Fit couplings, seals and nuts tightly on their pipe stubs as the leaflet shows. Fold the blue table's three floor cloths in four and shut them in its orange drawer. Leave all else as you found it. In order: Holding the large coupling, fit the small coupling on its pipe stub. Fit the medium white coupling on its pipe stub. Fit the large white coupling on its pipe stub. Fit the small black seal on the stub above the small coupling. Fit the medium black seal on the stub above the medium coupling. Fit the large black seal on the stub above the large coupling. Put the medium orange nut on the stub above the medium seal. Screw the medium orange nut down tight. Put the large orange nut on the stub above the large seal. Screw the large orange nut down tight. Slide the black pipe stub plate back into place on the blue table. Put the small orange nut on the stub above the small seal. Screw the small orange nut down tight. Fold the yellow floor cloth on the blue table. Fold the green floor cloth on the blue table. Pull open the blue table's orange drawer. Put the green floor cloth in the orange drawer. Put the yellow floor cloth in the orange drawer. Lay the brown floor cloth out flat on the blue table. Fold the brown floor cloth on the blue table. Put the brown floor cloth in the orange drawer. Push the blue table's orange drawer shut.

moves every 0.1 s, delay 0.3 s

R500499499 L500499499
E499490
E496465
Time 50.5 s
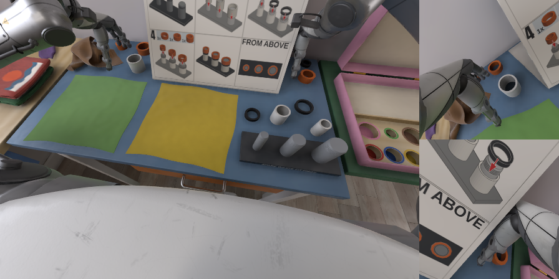C562 R566582367500600500514500599104t509490633i525612635m507613635r489613631e633553296 L424580373500600500486500401104t509510633i525388635m507387635r489387631e355553291 E508562

E493431
E490403
E489390
E490399
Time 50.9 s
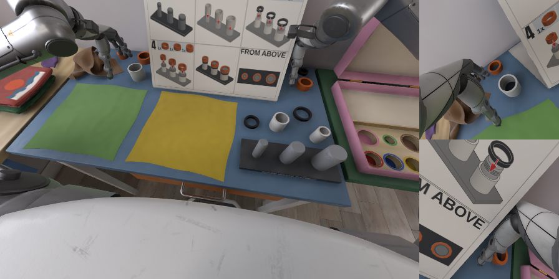C558 R565583366500600500514500599104t509490633i525612635m507613635r489613631e633554296 L422581371500600500486500401104t509510633i525388635m507387635r489387631e354554288 E508558

E493426
hold
hold
hold
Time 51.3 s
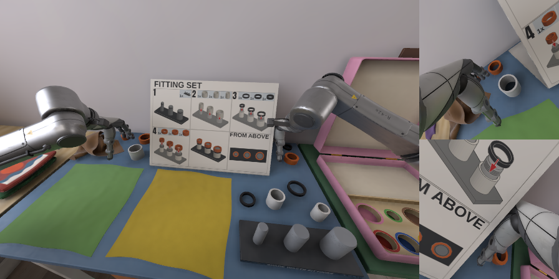C534 R559591363500600500510500600104t509490633i525612635m507613635r489613631e630562295 L417590362500600500490500400104t509510633i525388635m507387635r489387631e352562277 E506534

hold
hold
hold
hold
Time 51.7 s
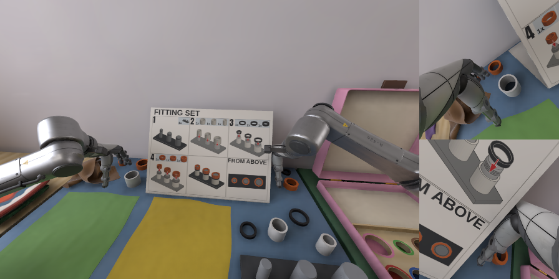C528 R558594363500600500509500600104t509490633i525612635m507613635r489613631e630565296 L416592361500600500491500400104t509510633i525388635m507387635r489387631e352564275 E505528

hold
Lr499511501
Lr499545493
Li501500500r500562468
Lr501551444
Lr502522452
hold
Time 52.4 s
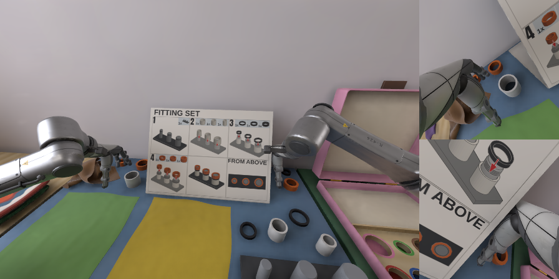C528 R558594363500600500509500600104t509490633i525612635m507613635r489613631e630565296 L416592361500600500491500400104t509510633i525388635m507387635r487421628e352564275 E505528

Lr500500492
Lt500498501i500501500
R505498495 L504499499t501494501i500504501m500504500
R511496489 L510500499t501491501i500507501m500507500
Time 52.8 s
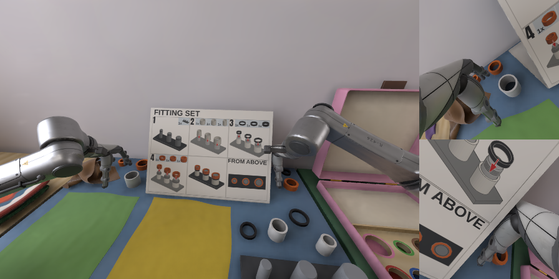C528 R558594363500600500509500600104t509490633i525612635m507613635r489613631e630565296 L416592361500600500491500400104t509510633i526388635m507387635r489457573e352564275 E505528

R515495485 L515500499t502490500i500510500m500510500
R516495483 L516501499i500510500m500510500
R516495483 L515501500i500502499m500505500
R516494484 L515501499t500501499i500502500m500505500
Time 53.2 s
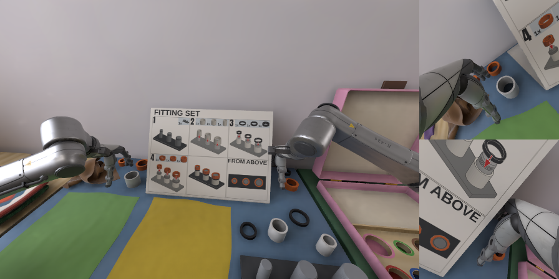C528 R561593360500600500509500600104t509490633i525612635m507613635r489613631e632564293 L418592361500600500491500400094t510503634i526394636m506393635r489457571e353565276 E505528

R515495484 L514501499t500498500i500503500
R515494484 L512502499t500496500i500502500m500501500
R515494483 L508504500t501486500i500505500m500504499r500499498
R515495483500500500500 L504505499t500499500i500501500m500501500r500499500
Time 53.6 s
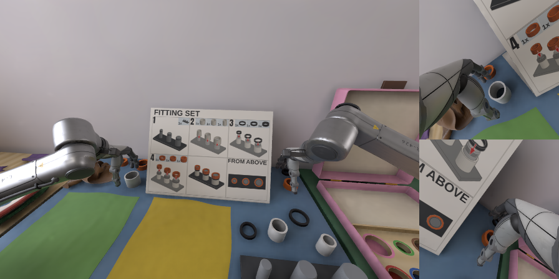C528 R567591354500600500509500600104t509490633i525612635m507613635r489613631e637562286 L425593361500600500491500400081t511498634i526401635m506402635r489457571e355568281 E505528

R512496488 L501505499r500500501
R506498494
Li500499500
hold
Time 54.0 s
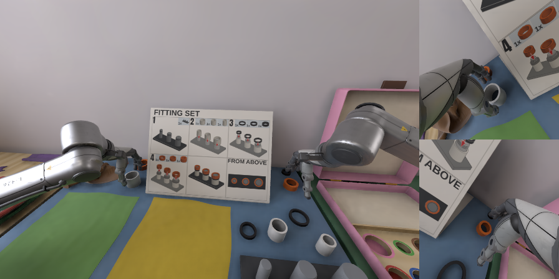C528 R573589347500600500509500600104t509490633i525612635m507613635r489613631e643559278 L427595361500600500491500400071t512491634i526405636m506404635r489456571e357570284 E505528

hold
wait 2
R500498498 L500498498
hold
hold
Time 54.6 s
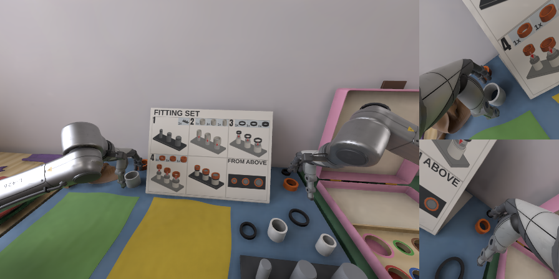C528 R574589346500600500509500600104t509490633i525612635m507613635r489613631e644558276 L427595361500600500491500400075t511495634i526403636m506404635r489457571e357571284 E505528

hold
Lt500498500i500501500m500502500
Lt501495500i500505500m500506500
Lt501492500i500508500m500509500
Lt502490500i500510500m500510500
Lt502490500i500511500m500510500
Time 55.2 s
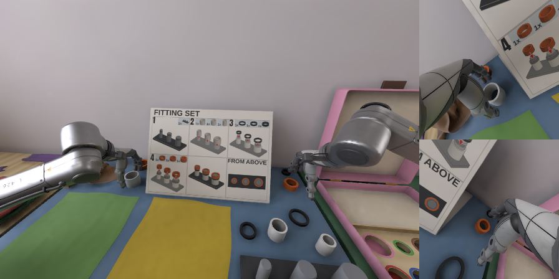C528 R574589346500600500509500600104t509490633i525612635m507613635r489613631e644558276 L427595361500600500491500400075t511494634i526404636m506404635r489457571e357571284 E505528

Lt502490500i500511500m500510500
Lt501492500i500505500m500505500
L500499500t500502500i500501500m501500500
Lt501484497i499509498m500507498r500500498
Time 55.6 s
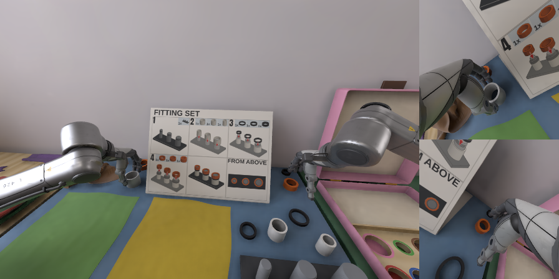C528 R574588346500600500509500600104t509490633i525612635m507613635r489613631e644558276 L427595361500600500491500400052t513483634i526415636m506416635r489457571e357571284 E505528

Lt503467490i498518495m500516494r500500497
Lt504458485i498522494m499519492r500500497
Lt503462487i498520495m499517494r500500497
Lt503463488i497522495m499518495r500500497
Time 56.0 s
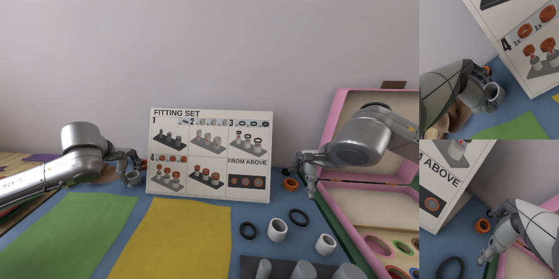C528 R574588346500600500509500600104t509490633i525612635m507613635r489613631e644558276 L427595361500600500491500400044t514480634i526420636m507421635r489457571e357571284 E505528

Lt503467490i497520496m500516496r500500497
Lt502473493i498517497m500513496r500499497
Lt501481496i498512498m501509497r500499497
Lt500489498i498509498m500505498r500499497
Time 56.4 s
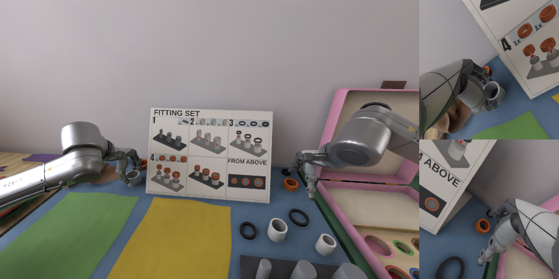C528 R574588346500600500509500600104t509490633i525612635m507613635r489613631e644558276 L427595361500600500491500400040t514478634i526420635m506423635r489457567e357571284 E505528

Lt500491499i499507499m500504499r500499497
Lt500492499i499506499m500503499
Lt500488498i499507499r500499499
Lt501483497i499509499m500506499r500499499
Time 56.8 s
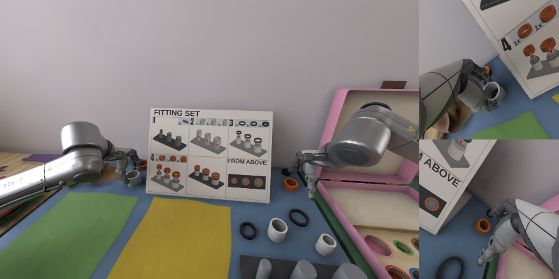C528 R574589346500600500509500600104t509490633i525612635m507613635r489613631e644558276 L427595361500600500491500400042t514479634i526420636m507423635r489456563e357571284 E505528

Lt501479496i499511498m500508498
Lt501476494i498513497m500510497
Lt501481496i498511498m500508498
Lt500485497i498509498m500506498r500499500
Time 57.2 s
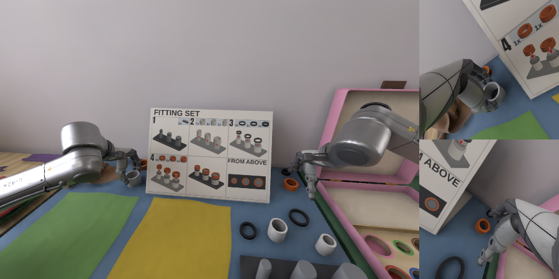C528 R574589346500600500509500600104t509490633i525612635m507613635r489613631e644558276 L427595361500600500491500400042t514480634i526420636m507423635r489454561e357571284 E505528

Lt500486497m500505498
Lt500486497
R500498499 Lt501481496i499511498m500507498
R500494499e499498502 L500494499t501476494i499513497m500509497e501496501
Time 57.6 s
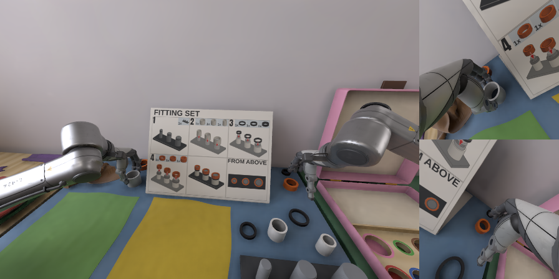C528 R574589346500600500509500600104t509490633i525612635m507613635r489613631e644558276 L427595361500600500491500400042t514479634i526420636m507423635r489454560e357571284 E505528

R500486499e499490502 L500486499t501473494i498514497m500510497e501488501
R500478499e499481501 L500478499t501474494e501480501
R500473499e499476502 L500473498t501475494e501476502
R500472499e499476502 L500471499t501476494e501475503
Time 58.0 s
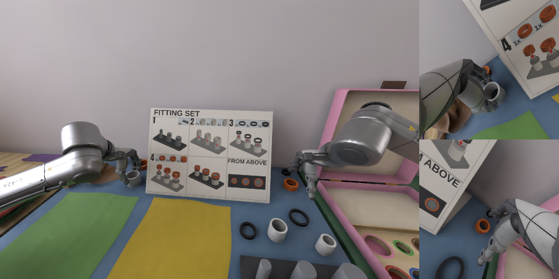C528 R574588346500600500509500600104t509490633i525612635m507613635r489613631e644558276 L427595361500600500491500400041t514479634i526421636m507423635r489453560e357571284 E505528

R500475499e499479502 L500474499t501477495m500509497e501478503
R500481500e499483501 L500480499t501477495i499513497e501483502
R500482499e499484501 L500482499t501478495e501484501
R500483499e500483500 L500483499t500478495e501483501
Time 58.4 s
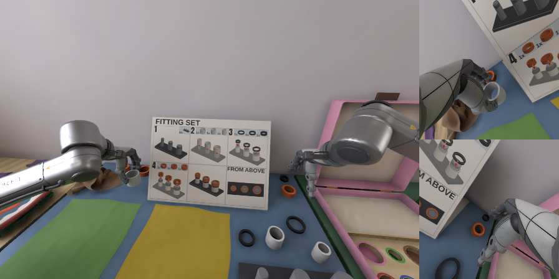C528 R574587346500600500509500600104t509490633i525612635m507613635r489613631e644558276 L427594361500600500491500400041t514479634i526421636m507423635r489453560e357570284 E505528

R500487499e500486499 L500487499t500478496m500508498e501486500
Lt500479496i498512498
Lt500478496
Lt500481496i498511498m500507498
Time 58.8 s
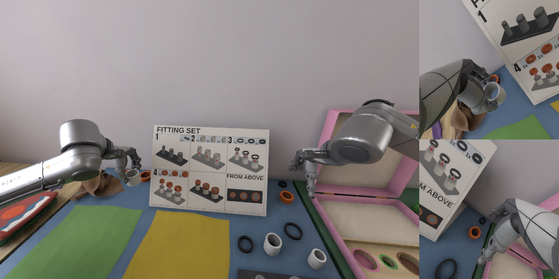C528 R574587346500600500509500600104t509490633i525612635m507613635r489613631e644558276 L427594361500600500491500400041t514479634i526421635m507423635r489453560e357570284 E505528

Lt499486497i498509498m500505498
Lt499487498m500505499
Lt499487498m500504499 B497500500
Lt500482496i499510498m500506498 B487500500
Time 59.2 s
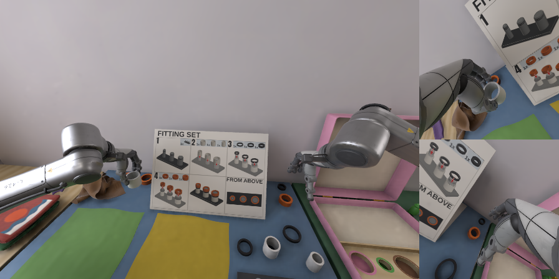C528 R574589346500600500509500600104t509490633i525612635m507613635r489613631e644559276 L427596361500600500491500400041t514479634i526421636m507423635r489453560e357571283 E505528

Lt500478496i499511498m500508498 B473500500
R500497495 Lt501476494i498513497m500509497 B459500500
Lt500476494 B448500500
Lt500477494 B441500500
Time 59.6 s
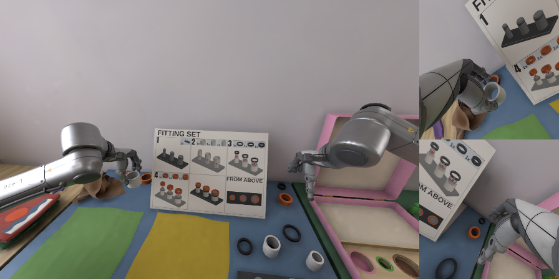C528 R574589346500600500509500600104t509490633i525612635m507613635r489613631e644559274 L427596360500600499491499400042t514480634i526421635m507423635r489453560e357571282 E505528

Lt500478495 B440500500
Lt500478495 B443500500
Lt500478495 B450500500
Lt500478495 B461500500
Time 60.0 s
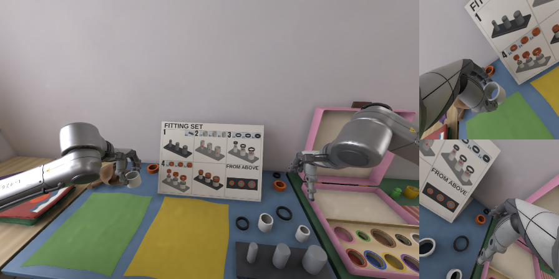C528 R574589346500600500509500600104t509490633i525612635m507613635r489613631e644559275 L427595360500600500491500400041t514479634i526421635m507423635r489453560e356571283 E505528

Lt500478495 B476500500
Lt500478495
Lt500478495
Lt500478495
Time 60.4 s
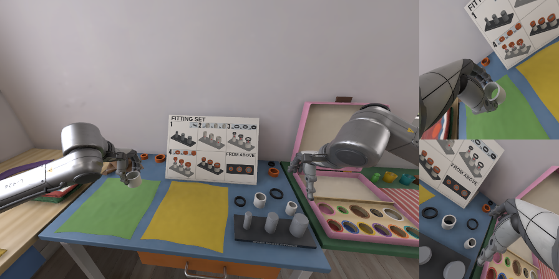C528 R574589347500600500509500600104t509490633i525612635m507613635r489613631e644559277 L427595362500600500491500400041t514479634i526421635m507423635r489453560e357572285 E505528

Lt500478495
Lt500478495m500508498
Lt500478495
Lt500478495
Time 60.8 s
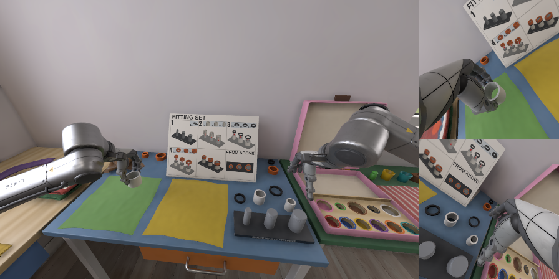C528 R574590346500600500509500600104t509490633i525612635m507613635r489613631e644559275 L427596361500600499491499400041t514479634i526421635m507423635r489453560e357571283 E505528

Lt499478495
Lt499478495
Lt499478495
Lt499478495
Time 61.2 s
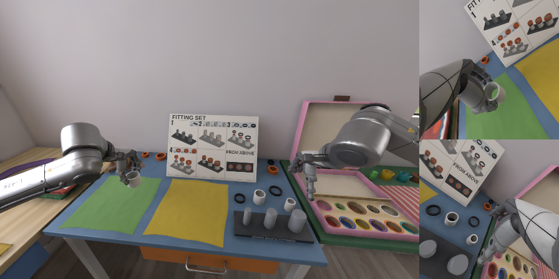C528 R574589346500600500509500600104t509490633i525612635m507613635r489613631e644559276 L427596361500600500491500400041t514479634i526421635m507423635r489453560e357571284 E505528

Lt499478495
Rr499486501 Lt499478495
Rr499458493 Lt499478495
Ri501500500r500436464 Lt499478495
Rr501451446 Lt499478495
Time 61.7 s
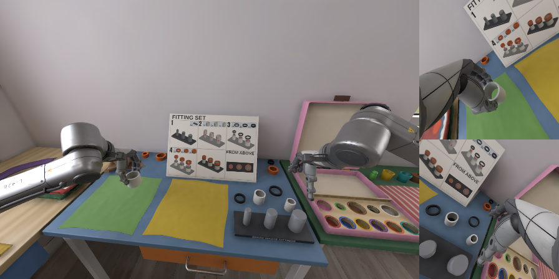C528 R574589346500600500509500600104t509490633i525612635m507613635r489612631e644559276 L427596361500600500491500400041t514479634i526421635m507423635r489453560e357571284 E505528

Rr502478456 Lt499478495
Lt499478495
Rr501499493 Lt499478495
Rr500501495 Lt499478495
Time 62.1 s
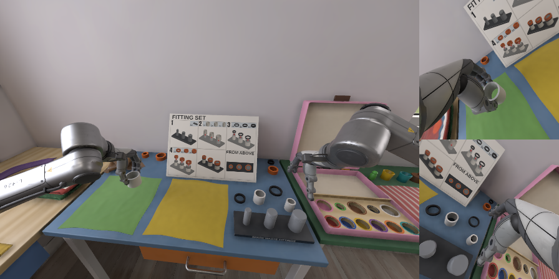C528 R574589346500600500509500600104t509490633i526612635m507613635r488544586e644559276 L427596361500600500491500400041t514479634i526421635m507423635r489453560e357571284 E505528

Rr500501496 Lt499478495 E489511
Lt499478495 E469533
Lt499478495 E450554
Lt499478495 E447558
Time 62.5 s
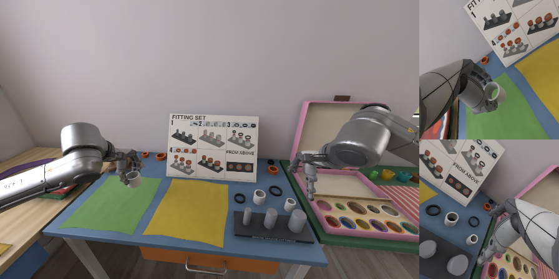C528 R574589346500600500509500600104t509490633i526612635m507613635r489543572e644559276 L427596361500600500491500400041t514479634i526421635m507423635r489453560e357571283 E505528

Lt499478495 E462541
Lt498478495
Lt498478495
Lt498478495
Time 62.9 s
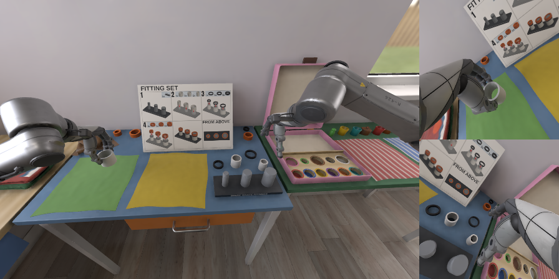C539 R551585359500600500490500600104t509490633i526612635m507613635r489544571e633555303 L404591347500600500509500400041t514479634i526421635m507423635r489453560e349567258 E495539

Lt498478495
Lt498478495
Lt498478495
R500501499500499500500t501504501i500498501m500498500 Lt498478495
R500506500500494500500t501507501i500494501m500494500 Lt498478495
R501511501500488500500t502510500i500491500m500491500 Lt498478495
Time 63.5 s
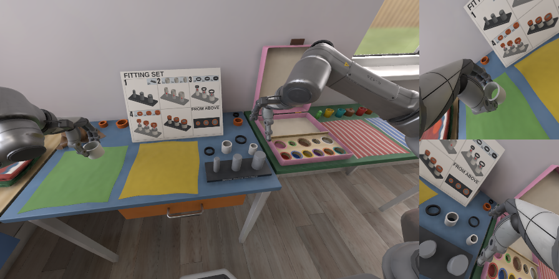C542 R545584362500600500486500599104t509490633i526612635m507613635r489544571e629554310 L399590343500600500514500401041t514479634i526421635m507423635r489453560e348566252 E492542

R501514502500485500500t502510500i500492499m500490500 Lt498478495
R501514502500485500500t502510500m500490500 Lt498478495
R501514502500486501500t502510500i500495499m500490500 Lt498478495
R501514501500486501500t502510500i500493500m500490500 Lt498478495
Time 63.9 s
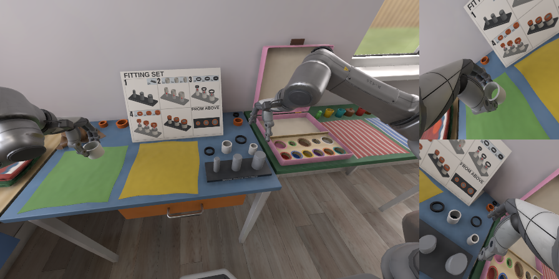C542 R545587363500600500475500597088t510500634i526603637m507605635r489544571e630555308 L399590343500600500514500401041t514479634i526421635m507423635r489453560e348566252 E492542

R501514501500485501500t501504500i500491500m500494500 Lt498478495
R501514501501486500500t501503500i500494500m500495500 Lt498478495
R500514501501492500500t500503500i500495500m500496500 Lt498479495
R500513500500497500500t500504500i500498500m500498500 Lt498479495
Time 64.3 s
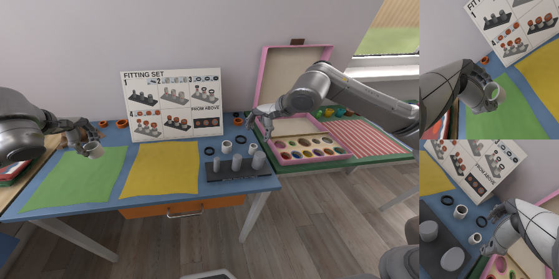C542 R545593364500600500455500589065t512512634i526595635m506592635r489544571e633559304 L399590343500600500514500401041t514479634i526421635m507423635r489453560e348566252 E492542

R500512499t501515499i499492500m500493499r500500498 Lt497478495
R500512499t500499500i500499500m500499500r500499500 Lt497478495
R500512499t499496500i500499500r500500501 Lt497478495
R500510499r500500501 Lt497478495
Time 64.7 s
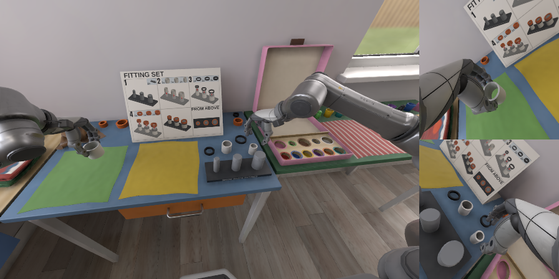C542 R545599364500600500445500584056t513516634i526589635m506588635r489544571e634562302 L399590343500600500514500401041t514479634i526421635m507423635r489453560e348566252 E492542

R500506499 Lt497478495
Lt497478495
Lt497478495
Lt497478495
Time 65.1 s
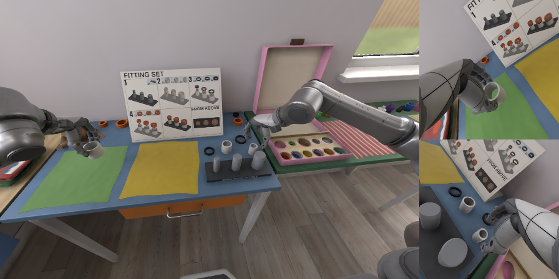C542 R545604364500600500446500584055t513515634i525586635m506587635r489543571e634565302 L399590343500600500514500401041t514479634i526421635m507423635r489453560e348566252 E492542

R500500499 Lt497478495
R500504499 Lt497478495
R500508499 Lt497478495
R500509499 Lt497478495m501508498
R500509499 Lt497478495
R500509498 Lt497478495
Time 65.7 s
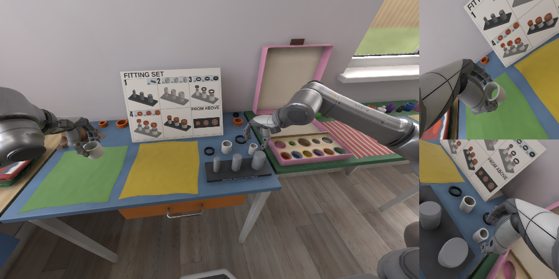C542 R545605364500600500446500584056t513515634i525586635m506587635r489543571e634565302 L399590343500600500514500401041t514479634i526421635m507423635r489453560e348566252 E492542

R500509498 Lt497479495
R500505499 Lt497479495
Lt497479495
Lt497479495
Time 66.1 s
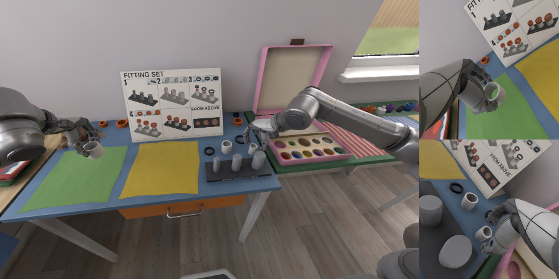C542 R545609364500600500446500584056t513515634i525586635m506587635r489543571e634567301 L399590343500600500514500401041t514479634i526421635m507423635r489453560e348566252 E492542

Rt500503500i500498500m500498500 Lt497479495
Rt501506500i500495500m500494500 Lt497479495
Rt501509500i500492500m500491500 Lt497478495
Rt502510500i500490500m500490500 Lt497478495
Rt502510500i500489500m500490500 Lt497478495
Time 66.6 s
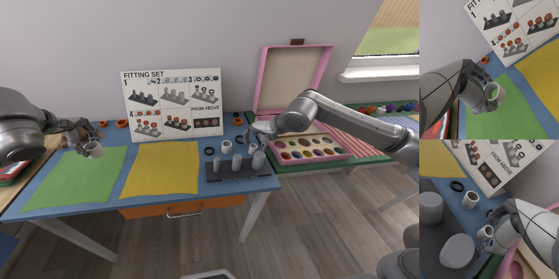C542 R545611364500600500446500584055t513515634i525586635m506586635r489543571e634568301 L399590343500600500514500401041t514479634i526421635m507423635r489453560e348566252 E492542

Rt502510500i500489500m500490500 Lt497478495
Rt501508500i500495500m500495500 Lt497478495
Rt500499500i500499500m500499500 Lt497478495
Rt501517495i499491497m500492497r500500498 Lt497478495
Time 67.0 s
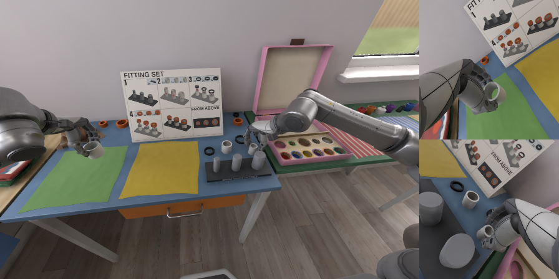C542 R545611364500600500446500584031t515527634i525574635m506574635r489543571e634568301 L399590343500600500514500401041t514479634i526421635m507423635r489453560e348566252 E492542

Rt503532487i498483494m500485493r500500497 Lt497478495
Rt504538483i497480492m499483491r500500497 Lt497478495
Rt504535485i497481493m499484492r500500497 Lt497478495
Rt503528490i497482495m500486495r500500497 Lt497478495
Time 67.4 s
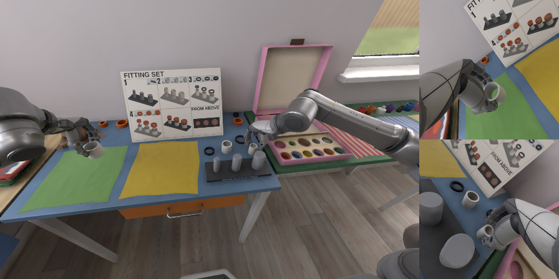C542 R545611364500600500446500584025t515529634i526571636m506570635r489543571e634568301 L399590343500600500514500401041t514479634i526421635m507423635r489453560e348566252 E492542

Rt502524492i497484496m500488496r500500497 Lt497478495
Rt502523492r500500497 Lt497478495
Rt502521494i497486496m500489496r500501497 Lt497478495
Rt501518495i498487496m500491497r500501497 Lt497478495
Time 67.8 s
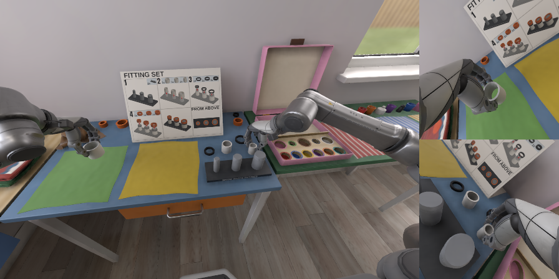C542 R545611364500600500446500584022t516532634i527571636m506569635r489543567e634568301 L399590343500600500514500401041t514479634i526421635m507423635r489453560e348566252 E492542

Rt501517495i498489496m500492497 Lt497478495
Rt501517495i498490497m500493497r500501498 Lt497478495
Rt501517495i498491497m500494497 Lt497478495
Rt502518495i498490497m500493497r499501499 Lt497478495
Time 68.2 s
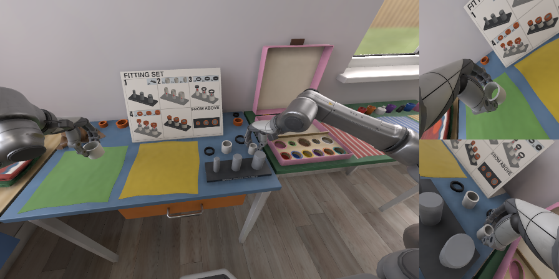C542 R545611364500600500446500584023t515530634i526570636m507568635r489544563e634568301 L399590343500600500514500401041t514479634i526421635m507423635r489453560e348566252 E492542

Rt502520494i498489497m500492497r499501499 Lt497478495
Rt502521494i498488497 Lt497478495
Rt502521494m500491497 Lt497479495
Rt502521493i498488496 Lt497479495i499512497
Rt502520494 Lt497478495
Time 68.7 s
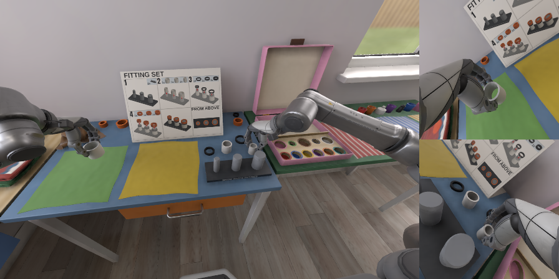C542 R545611364500600500446500584023t515530634i526570636m507569635r489546560e634568301 L399590343500600500514500401041t514479634i526421635m507423635r489453560e348566252 E492542

Rt502520494 Lt497478495i498512498
R501497499t502524492i498486495m500489495 Lt497478495m499509497
R501486499t503531489i497483494m499486494 Lt497478495i498513498
R500474499t503532488i497482494 Lt497478495
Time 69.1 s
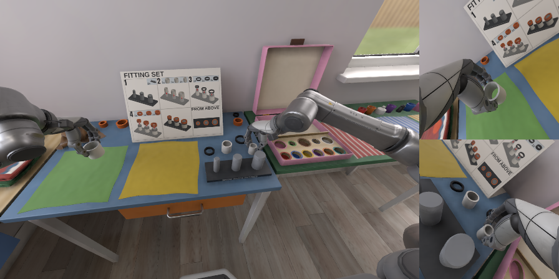C542 R545611364500600500446500584023t515530634i526570636m507569635r488546560e634568301 L399590343500600500514500401041t514479634i527421635m508423635r489453560e348566252 E492542

R499468499t503532488m499486494 Lt497478495
R500468499t503532488 Lt497479495i498512497m500508497
R500469499t503531488 Lt496483496i498510498m500506498
R499471499t503531488m500487494 Lt496485497i498509498m500505499
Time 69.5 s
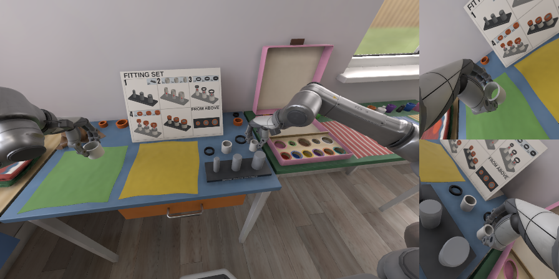C542 R545604364500600500446500584022t515531634i526570635m506568635r488546560e634565301 L399590343500600500514500401041t514479634i526421636m507423635r489453560e348566252 E492542

R495474496500501500500t503530488 Lt497482496i498510498m500506498
R491478493500502500500t503529489i497483494 Lt497477495i498513498m500508498
R483485488500505500500t503529489 Lt497475494i498514497m500510497
R476491483500508501500t503529489 Lt497475494
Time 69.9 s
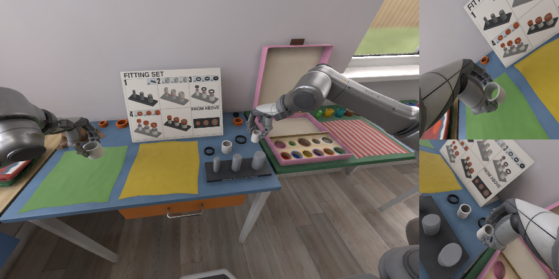C542 R545592364500600500446500584022t515531634i526570636m506568635r488546560e634559303 L399590343500600500514500401042t514480634i526421636m507423635r489453560e348566252 E492542

R471496480500510501500t503533487i496481493m500486493e480505523 Lt497476494m500509497
R469498478500510500500t504536485i496479493m500484493 Lt497477494i499513497
R468499478500510500500t505539482i496477491m500482491 Lt497477494
R468499478501510500500t505539482 Lt497477495m500508498
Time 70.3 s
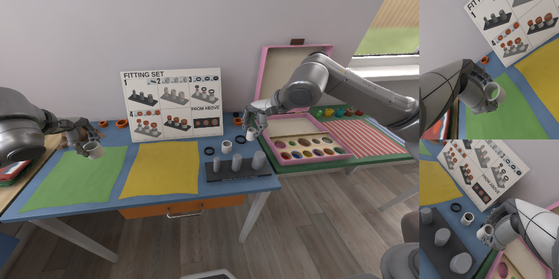C542 R537586359499600500453500588022t515531634i527570635m506568635r488546560e630556308 L399590343500600500514500401041t514479634i526421636m507423635r489453560e348566252 E492542

R469499478501510500500t504539483m499482492 Lt497478495
R469499478500510500500t504538484 Lt497478495
R469499478500510500500t504537484i496478492m499483492 Lt497479495i498512497
R469499478500510500500t504536484i496479492e455484527 Lt497479496
